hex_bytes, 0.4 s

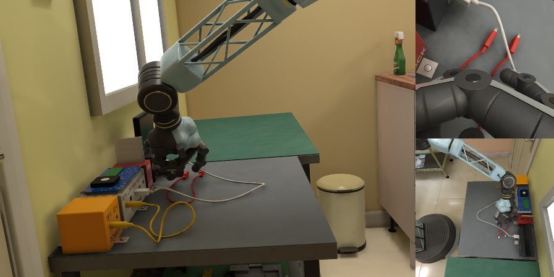R -88 287 1060, 7 80 60, 94 -26 23, 19, tips 0 -12 165, 30 -54 60, 0 30 178, -30 -55 59. Camera 1126, -2 20 98, 100 10 0

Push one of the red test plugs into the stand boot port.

8AF7CE9657CF813839DEE800800800800800800800800800800800800
